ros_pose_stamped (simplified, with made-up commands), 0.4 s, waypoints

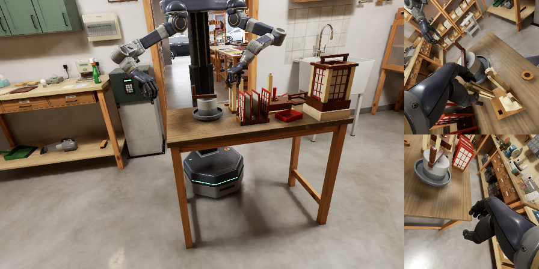R 406 -508 1003, 0 0 -100, 64 77 0, 43, tips 15 18 124, 21 76 125, 4 77 125, -12 77 122, -27 79 109. L 396 -8 972, -1 -2 -100, 25 97 -3, 25, tips 15 -26 124, 24 -65 125, 6 -67 125, -10 -40 66, -21 -39 60. Base. Camera 1555 -679 1303, -84 32 -43, 39 92 -8
right_pose: {position: {x: 0.4065, y: -0.5083, z: 1.0034}, orientation: {x: -0.340, y: -0.940, z: -0.002, w: 0.001}}
right_gripper: {position: 0.0432}
right_thumb: {thumb_x: 0.0153, thumb_y: 0.0180, thumb_z: 0.1240}
right_index: {index_x: 0.0210, index_y: 0.0759, index_z: 0.1253}
right_middle: {middle_x: 0.0041, middle_y: 0.0766, middle_z: 0.1251}
right_ring: {ring_x: -0.0124, ring_y: 0.0767, ring_z: 0.1218}
right_little: {little_x: -0.0273, little_y: 0.0786, little_z: 0.1094}
left_pose: {position: {x: 0.3955, y: -0.0084, z: 0.9720}, orientation: {x: -0.126, y: -0.992, z: 0.012, w: 0.003}}
left_gripper: {position: 0.0255}
left_thumb: {thumb_x: 0.0147, thumb_y: -0.0256, thumb_z: 0.1243}
left_index: {index_x: 0.0239, index_y: -0.0652, index_z: 0.1254}
left_middle: {middle_x: 0.0061, middle_y: -0.0670, middle_z: 0.1249}
left_ring: {ring_x: -0.0100, ring_y: -0.0400, ring_z: 0.0659}
left_little: {little_x: -0.0215, little_y: -0.0391, little_z: 0.0597}
base: {forward: 0.0000, left: 0.0000, turn_left: 0.000}

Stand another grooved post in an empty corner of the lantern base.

right_pose: {position: {x: 0.4064, y: -0.5083, z: 1.0034}, orientation: {x: -0.340, y: -0.940, z: -0.002, w: 0.001}}
right_gripper: {position: 0.0431}
right_thumb: {thumb_x: 0.0154, thumb_y: 0.0177, thumb_z: 0.1240}
right_index: {index_x: 0.0209, index_y: 0.0757, index_z: 0.1255}
right_middle: {middle_x: 0.0041, middle_y: 0.0765, middle_z: 0.1251}
right_ring: {ring_x: -0.0124, ring_y: 0.0765, ring_z: 0.1217}
right_little: {little_x: -0.0272, little_y: 0.0785, little_z: 0.1094}
left_pose: {position: {x: 0.3964, y: -0.0077, z: 0.9710}, orientation: {x: -0.126, y: -0.992, z: 0.013, w: 0.002}}
left_gripper: {position: 0.0144}
left_thumb: {thumb_x: 0.0148, thumb_y: -0.0292, thumb_z: 0.1244}
left_index: {index_x: 0.0235, index_y: -0.0600, index_z: 0.1255}
left_middle: {middle_x: 0.0061, middle_y: -0.0605, middle_z: 0.1249}
left_ring: {ring_x: -0.0100, ring_y: -0.0399, ring_z: 0.0658}
left_little: {little_x: -0.0213, little_y: -0.0392, little_z: 0.0598}
